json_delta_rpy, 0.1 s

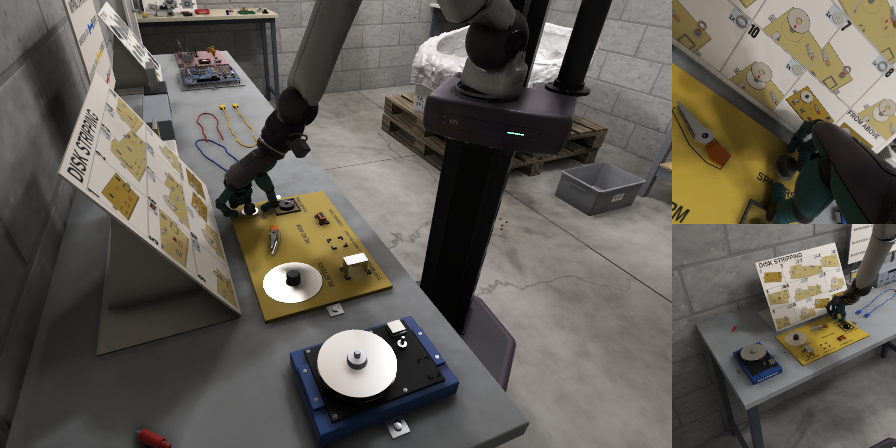R 448 -342 5, 0 0 -100, 77 -64 0, 28, tips 16 17 107, 16 76 107, 6 43 68, -10 40 62, -22 40 54. Base. Camera 966 131 451, -73 -39 -56, -48 88 2

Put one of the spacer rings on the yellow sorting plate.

{"arm": {"position": {"x": -0.1, "y": 0.1, "z": 3.5}, "grip": 0.27, "thumb": {"thumb_x": -0.1, "thumb_y": 1.2, "thumb_z": 0.0}, "index": {"index_x": -0.8, "index_y": -1.0, "index_z": 0.0}, "middle": {"middle_x": 0.0, "middle_y": -0.7, "middle_z": 2.3}, "ring": {"ring_x": 0.1, "ring_y": -0.5, "ring_z": 1.1}}}
